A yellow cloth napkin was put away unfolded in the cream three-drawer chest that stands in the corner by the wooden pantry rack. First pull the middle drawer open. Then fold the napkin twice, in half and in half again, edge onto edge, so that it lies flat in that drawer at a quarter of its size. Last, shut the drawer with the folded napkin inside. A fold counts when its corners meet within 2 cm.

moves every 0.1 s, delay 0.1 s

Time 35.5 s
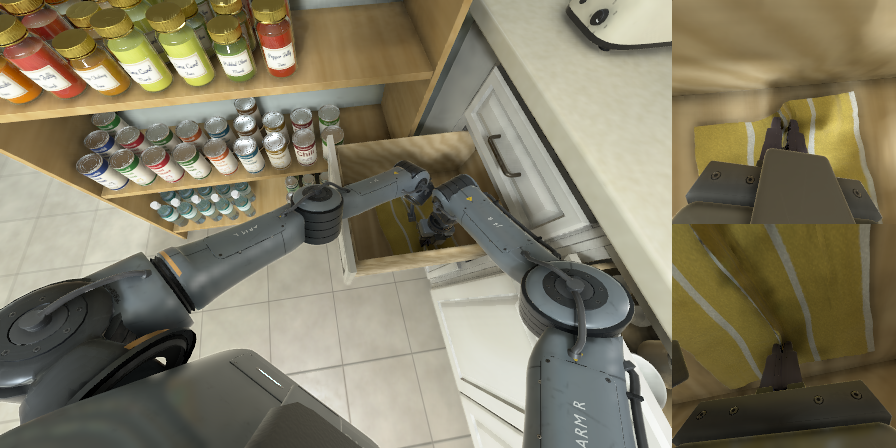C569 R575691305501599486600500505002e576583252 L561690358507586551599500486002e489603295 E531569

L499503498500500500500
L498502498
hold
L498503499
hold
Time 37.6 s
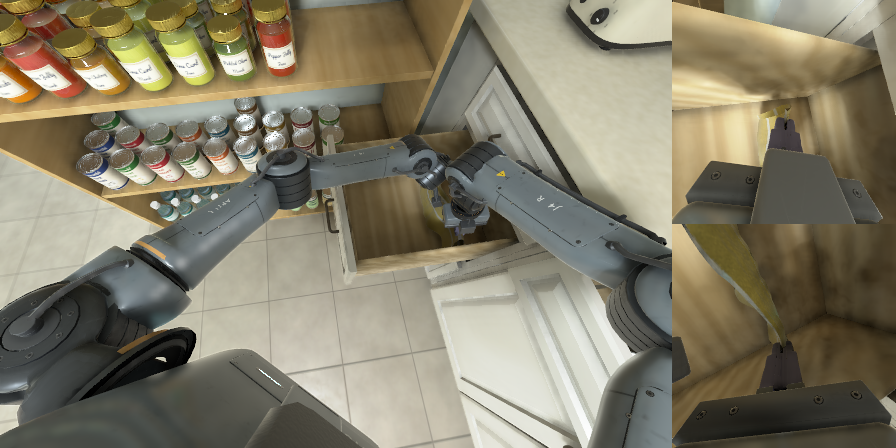C569 R589657304534593490594465496002e581557249 L581656359544571555590463476002e474597311 E531569

Re499498500
R500500500
hold
hold
hold
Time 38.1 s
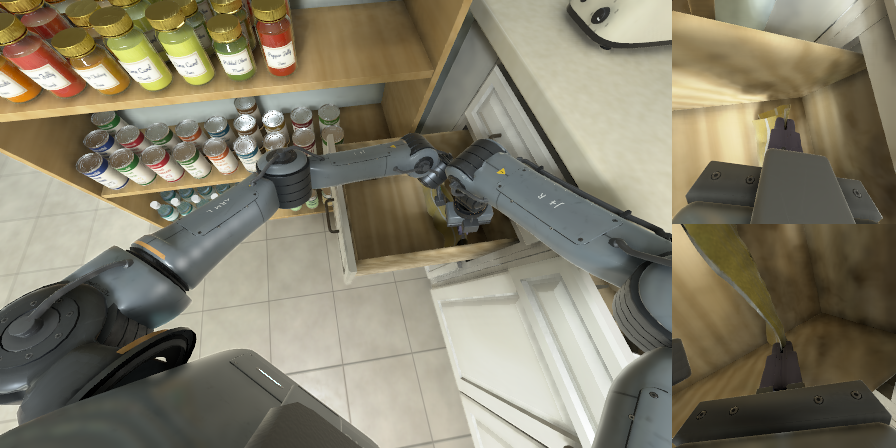C569 R590656304535593490593464495002e580556249 L582655359545571555589462476002e474597311 E531569

hold
hold
hold
hold
hold
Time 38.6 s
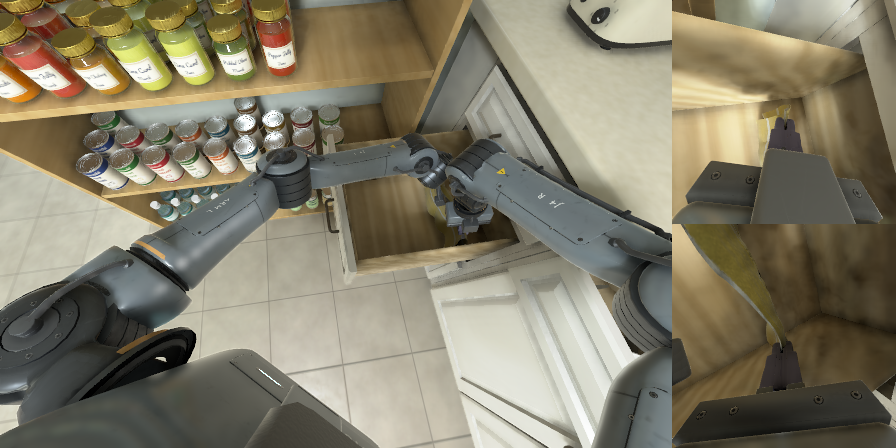C569 R590656304535593490593464495002e580556249 L582655359545571555589462476002e474597311 E531569

hold
hold
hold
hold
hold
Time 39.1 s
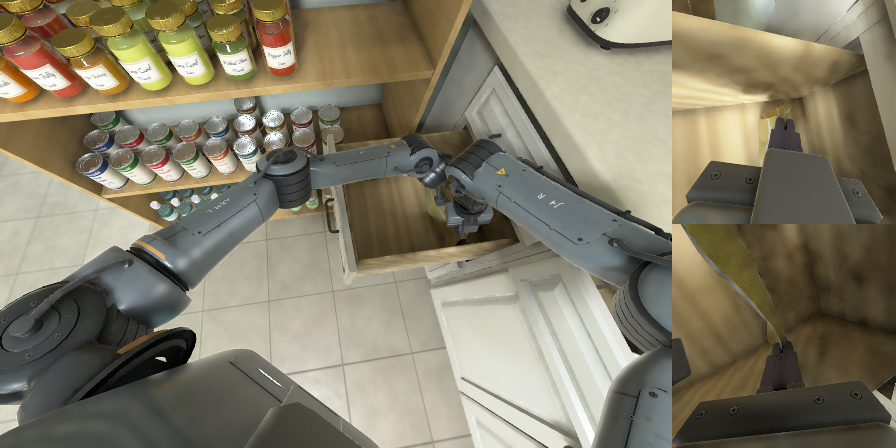C569 R590656304535593490593464495002e580556249 L582655359545571555589462476002e474597311 E531569

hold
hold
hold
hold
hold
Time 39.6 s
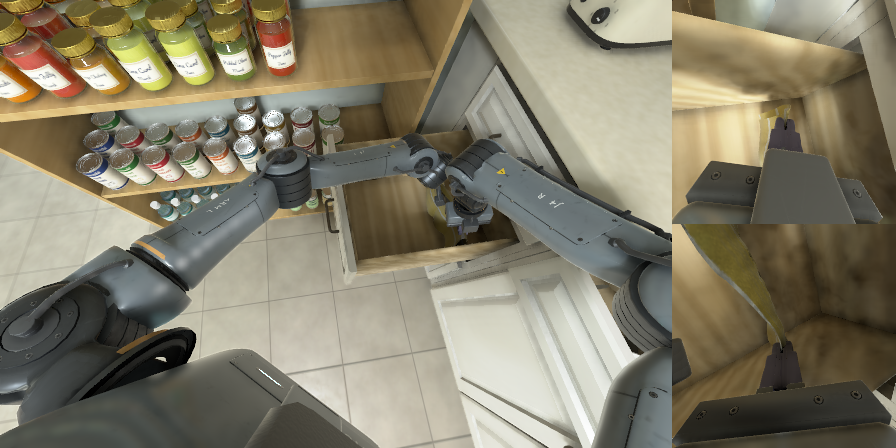C569 R590656304535593490593464495002e580556249 L582655359545571555589462476002e474597311 E531569

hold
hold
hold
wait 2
R500504500 L500504501
R499509499 L499509501
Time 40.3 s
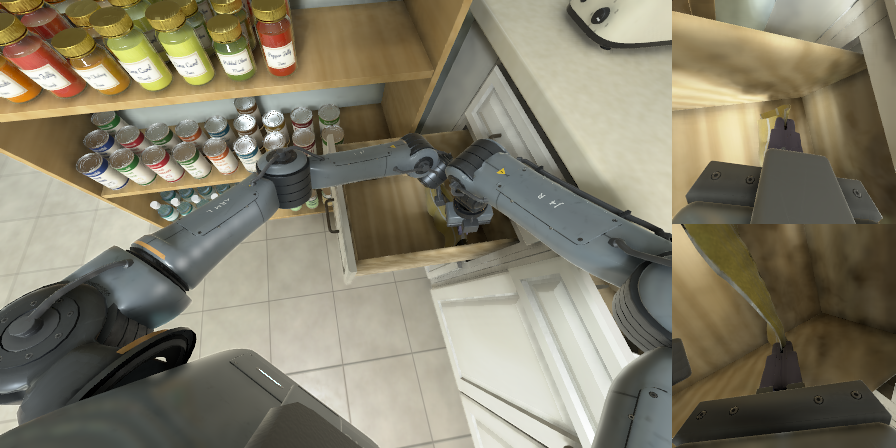C569 R590657304535593490593464495002e580557249 L582656359545570555589462476002e474597310 E531569

R495514498 L495514499500501501500
R489517497500500501500 L489516499
R482516497500500502500 L482516498500500502500
R477514496500500502500 L477515497500499503500
R475514496500500502500 L475514497499500503500
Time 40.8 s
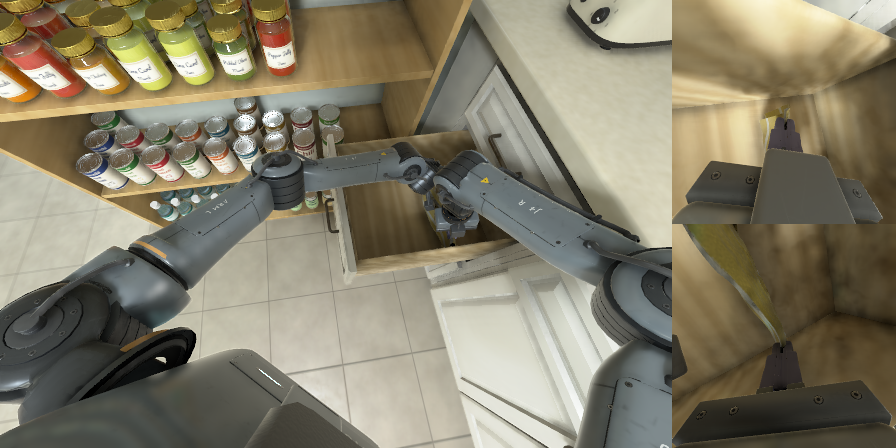C569 R581666303533594490594467495002e579562251 L574665357542572555591465476002e468601312 E531569

R475514496500500503500 L475515497499500504500e482504507
R476515497499500504500 L476515497499500506500e488502505
R477517496499500505500 L477516497499500507500e492504502
R477518496499500506500 L477519497499500508500e493506500
R477519496499500506500 L477519497499500509500e496505499
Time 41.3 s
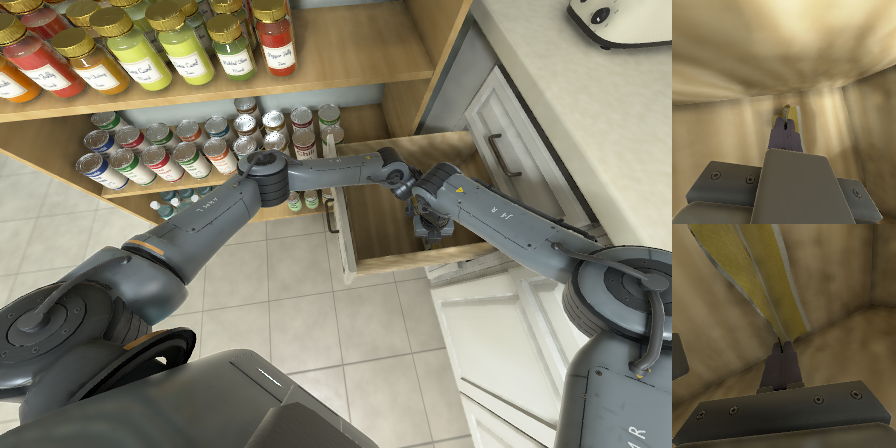C569 R568675301524596489597475496002e577568253 L560674356533578553594476476002e461604314 E531569

R477519497499500506500 L477519496498500509500e497504499
R477519497499500507500 L477518497498500509500
R478518496499500507500 L478518497499500509500
R480515496499500506500 L480516497499500509500
R485511497499501505500 L484512497499500507500
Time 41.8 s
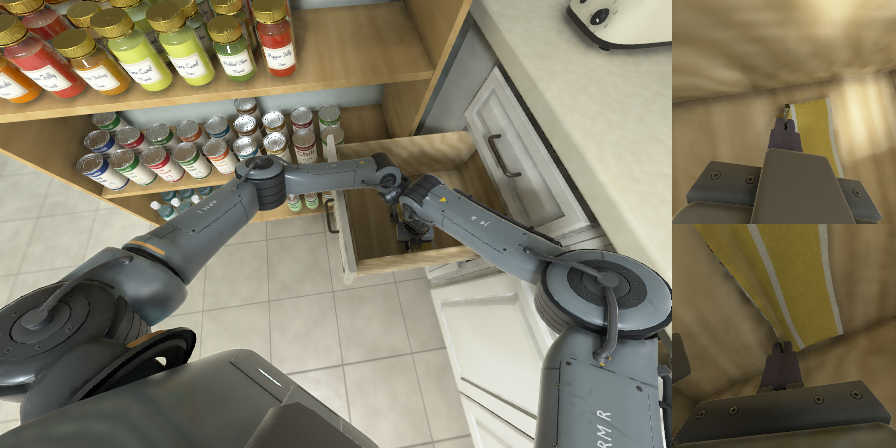C569 R556685299513598487599487496002e575575254 L548684354520584551597492476002e459607314 E531569

R490507499500501504500 L490507499499500505500
R495503500500500502500
hold
L500500500
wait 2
R500501500500500500528 L500501500500500501528
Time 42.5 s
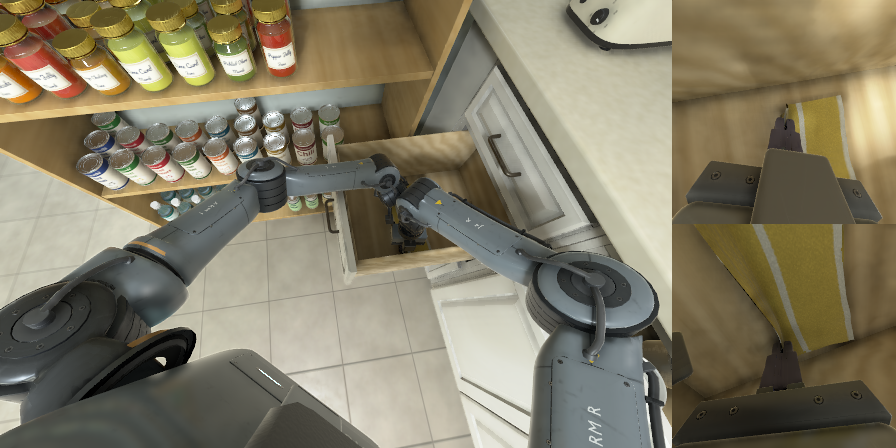C569 R554686299510599487599489496002e574577254 L546685354517585550597495476002e460607313 E531569

L499501500
R499501499500500501500 L499501499
R498501499500500502500 L498502499500500501500
R498502499499500502500 L498503499500500502500
R497502500499500503500 L498502499500500503500
